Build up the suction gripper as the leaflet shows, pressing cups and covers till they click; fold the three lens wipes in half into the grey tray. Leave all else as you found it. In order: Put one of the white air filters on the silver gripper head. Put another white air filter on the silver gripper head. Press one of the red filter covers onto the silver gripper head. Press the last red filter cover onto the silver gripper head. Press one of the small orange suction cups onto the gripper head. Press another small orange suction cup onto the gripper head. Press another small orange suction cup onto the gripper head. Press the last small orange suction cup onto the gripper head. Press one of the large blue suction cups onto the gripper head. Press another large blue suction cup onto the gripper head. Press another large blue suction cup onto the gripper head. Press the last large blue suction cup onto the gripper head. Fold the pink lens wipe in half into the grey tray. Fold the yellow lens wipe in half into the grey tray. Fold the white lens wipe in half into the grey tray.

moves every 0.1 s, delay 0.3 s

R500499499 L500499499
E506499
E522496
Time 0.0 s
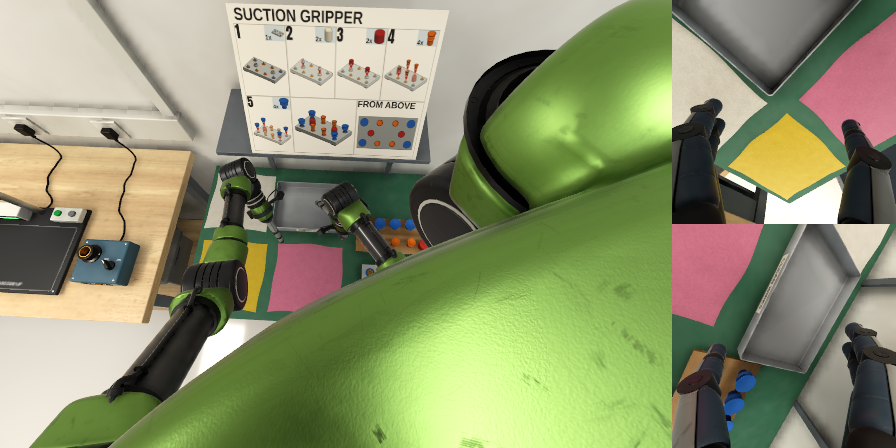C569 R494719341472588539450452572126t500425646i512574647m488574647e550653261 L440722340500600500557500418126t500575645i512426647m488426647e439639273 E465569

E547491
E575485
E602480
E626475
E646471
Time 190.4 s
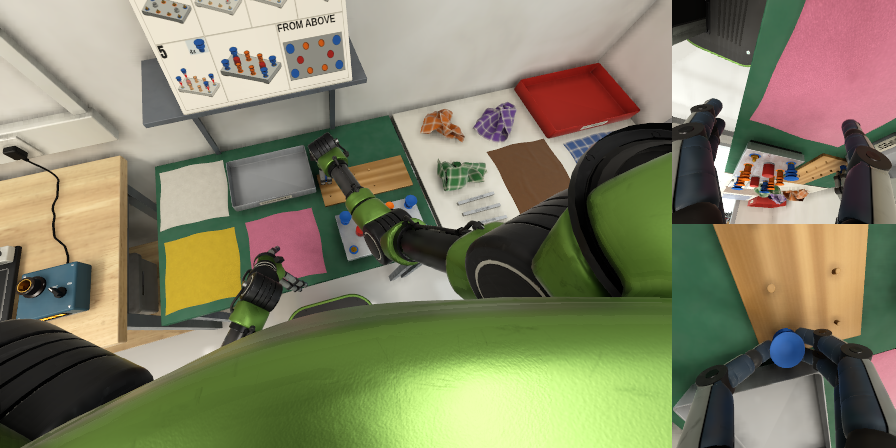C568 R491724386501600491513491401020t500482643i512520646m488519645e532646300 L464714297528594520442500582126t500575645i512426647m488426647e428644192 E485569

R501487499
R501481499
R501476499
R501471497
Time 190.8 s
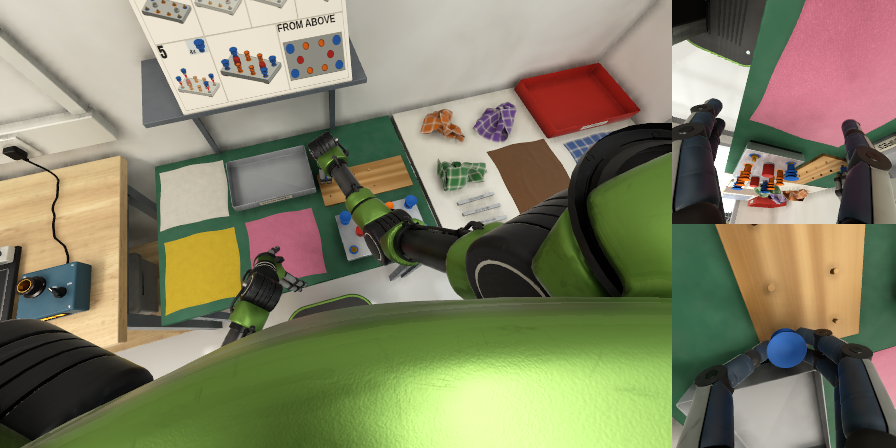C568 R491723386501600492513491401022t500481643i512521646m488520646e532647299 L464714297528594520442500582126t500575645i512426647m488426647e428644192 E485569

R502468494
R504469489
R506472484499499500500
R508478478
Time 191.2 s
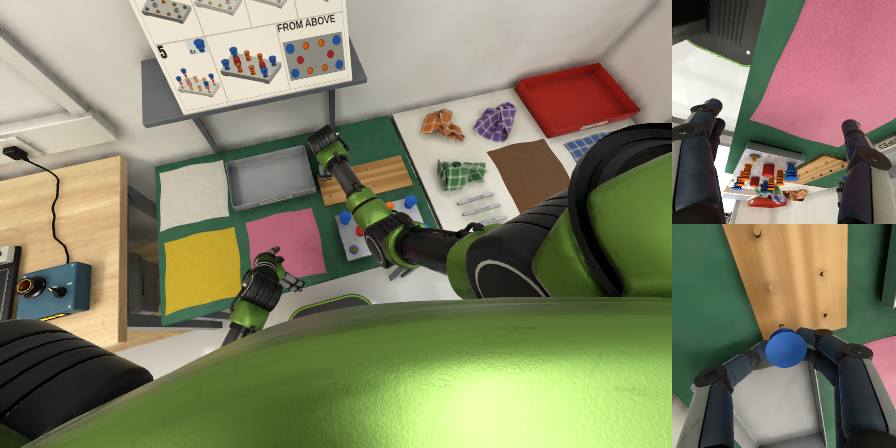C568 R491715386501600492513492401024t500480644i512521646m488521646e533647298 L464714297528594520442500582126t500575645i512426647m488426647e428644192 E485569

R510483474
R511490470500499500500
R512495468
R512498467500498500500
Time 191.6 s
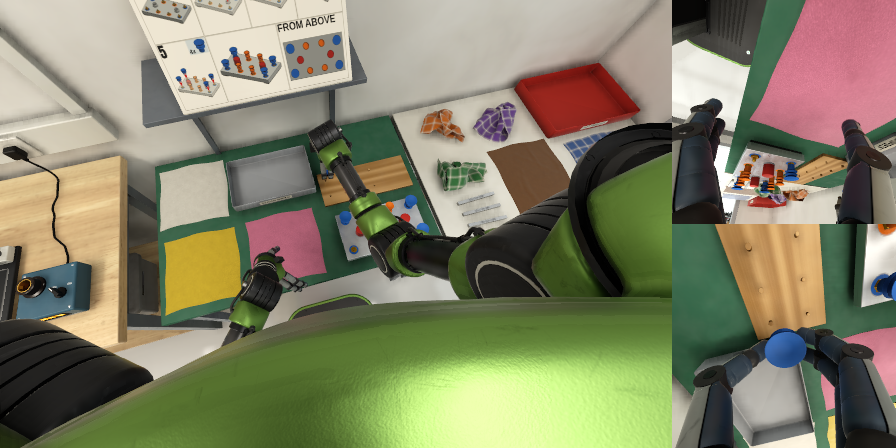C568 R493706381501600491514491401026t500479644i512522646m488521646e535650293 L464714297528594520442500582126t500575645i512426647m488426647e428644192 E485569

R512499467
R512499466
R512500466500499500500
R512500467500499500500
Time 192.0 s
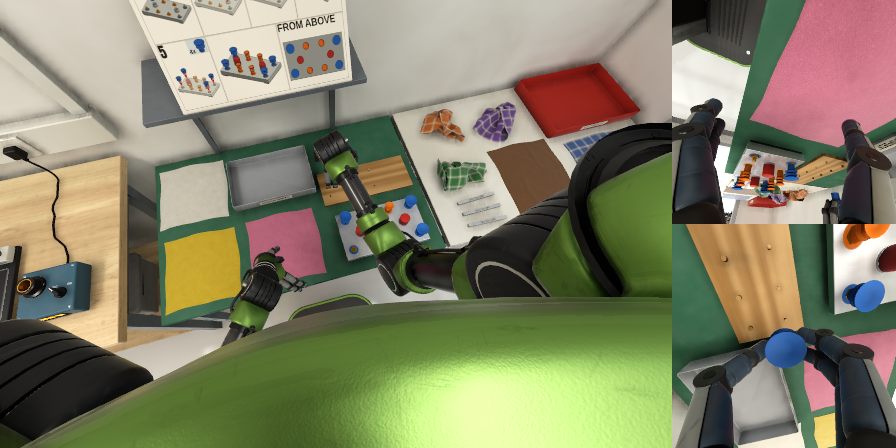C568 R496704372501600492514492401026t500478644i512522646m488521646e540653284 L464714297528594520442500582126t500575645i512426647m488426647e428644192 E485569

R512500467
R513499467499498499500
R513499466
R512499466
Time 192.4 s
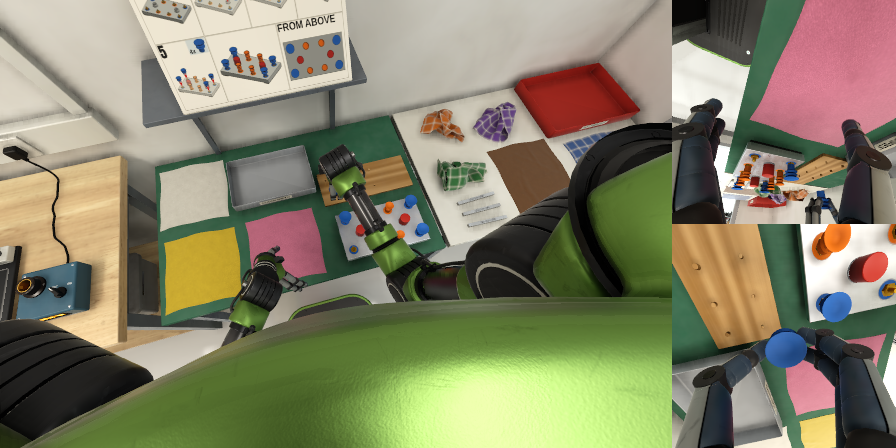C568 R500704360501600492516492402027t500478644i512522646m488522646e545655274 L464714297528594520442500582126t500575645i512426647m488426647e428644193 E485569

R512500466500499500500
R512500467
R512500467500499500500
R512499467500499500500
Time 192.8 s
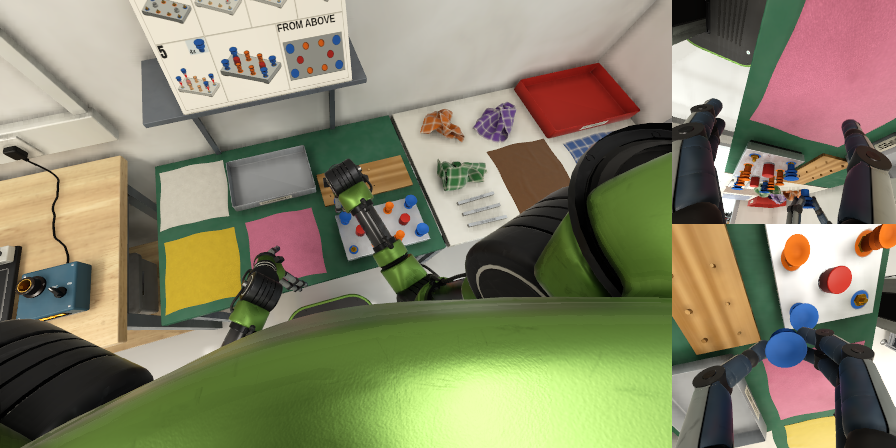C568 R504704350502600491518491402027t500478644i512523646m488522646e550656264 L464714297528594520442500582126t500575645i512426647m488426647e428644193 E485569

R512499467500498500500
R513500467
R512500467
R512500467500499500500
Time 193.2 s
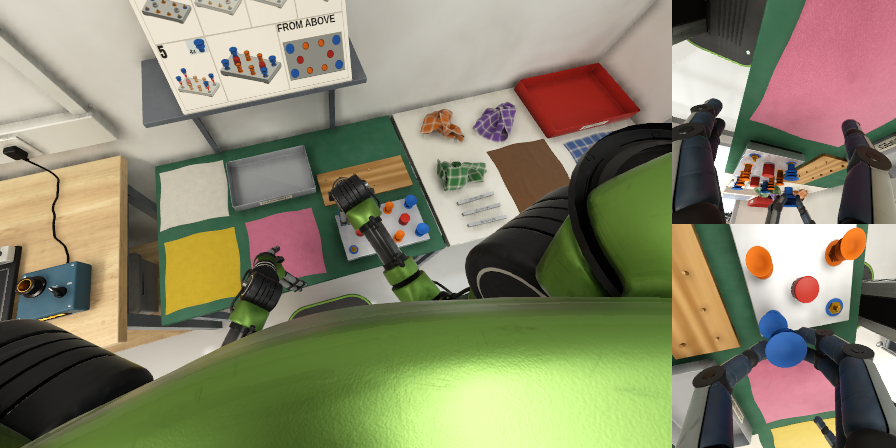C568 R508704339502600492519492402027t500478644i512523646m488522646e557655255 L464714297528594520442500582126t500575645i512426647m488426647e428644193 E485569

R512501468
R512506469500499500500
R510512471
R508519477499499500500
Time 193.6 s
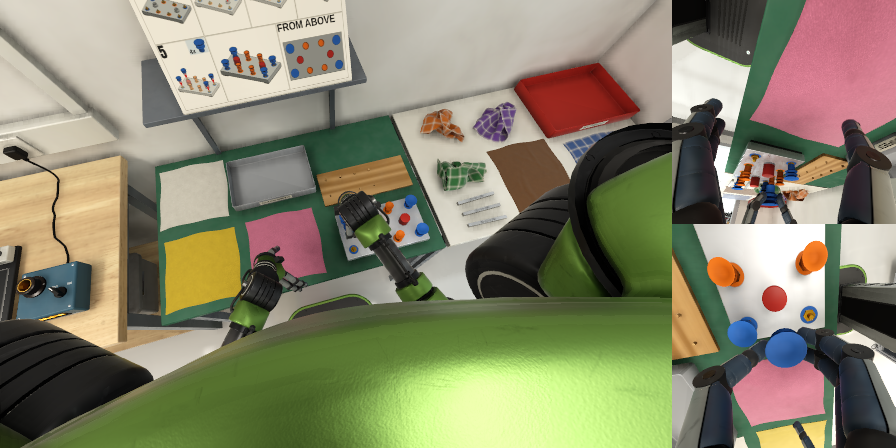C569 R518702323502600492520492402027t500478644i512523646m488522646e570651241 L470712293528594520443500582126t500575645i512426647m488426647e434642189 E485569

R506521484
R504521490
R502518495
R501514497
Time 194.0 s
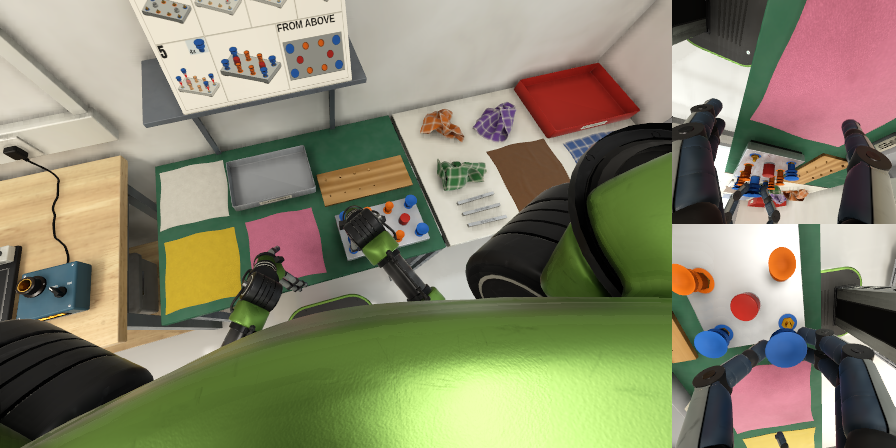C569 R521706314503600492521492403027t500478644i512523646m488522646e577648234 L470712293528594520443500582126t500575645i512426647m488426647e434642189 E485569

R501509499
R500505499
hold
hold
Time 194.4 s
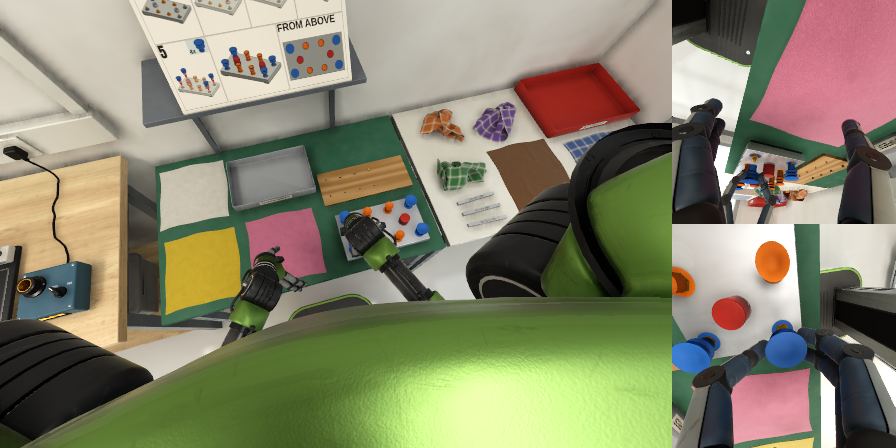C569 R522711312503600491521491403027t500478644i512523646m488522646e578647233 L470712293528594520443500582126t500575645i512426647m488426647e434642189 E485569

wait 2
R499501500501500501500
hold
R499501499
R499501499
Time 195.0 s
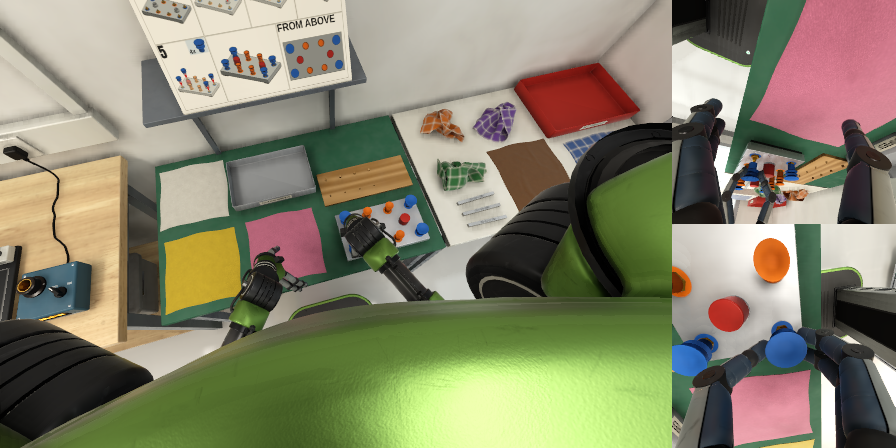C569 R522713312503600492521491403027t500478644i512523646m488522646e578647233 L470712293528594520443500582126t500575645i512426647m488426647e434642189 E485569

R500502499
R500503500
R500503500
R500503500t500528488i500474489m500475489
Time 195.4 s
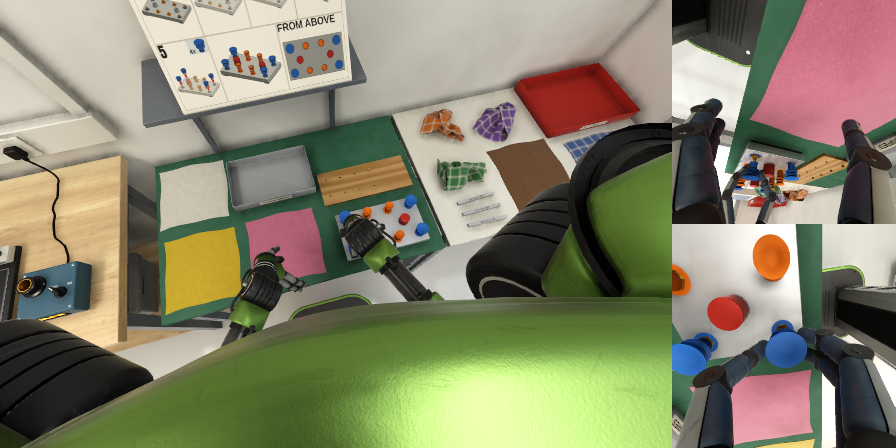C569 R522713312502600492521492403027t500478644i512523646m488522646e579647233 L470712293528594520443500582126t500575645i512426647m488426647e434642189 E485569

R500503500
hold
hold
hold
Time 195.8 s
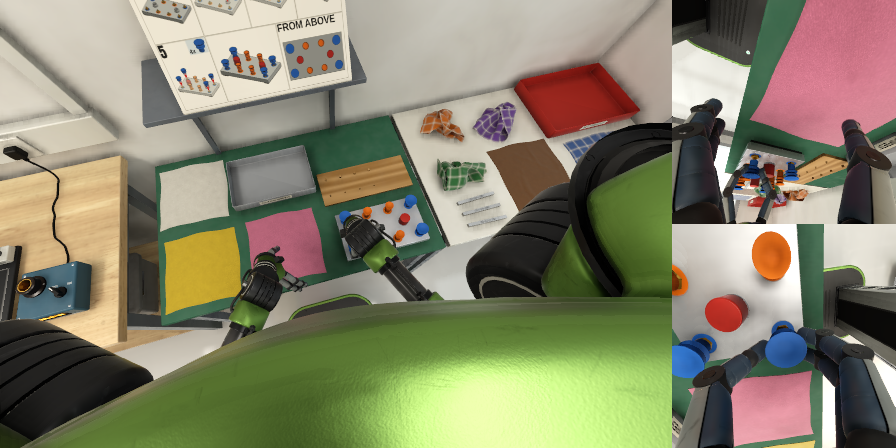C569 R522714312502600492521492403027t500477644i512522646m488522646e579647233 L470712293528594520443500582126t500575645i512426647m488426647e434642189 E485569

R500501500
hold
R500503500
R501503499
R501504499
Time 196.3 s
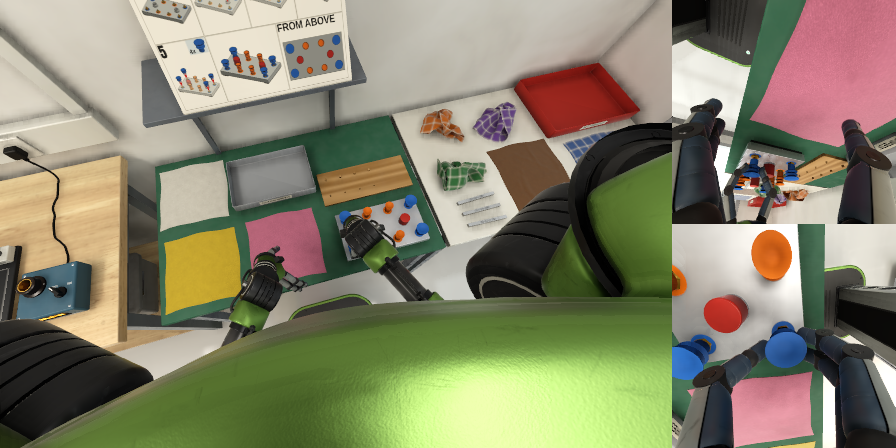C569 R522715312502600492521492403027t500477644i512522646m488522646e578647233 L470712293528594520443500582126t500575645i512426647m488426647e434642189 E485569

R501504500
R500504500
R500505500
R500506500
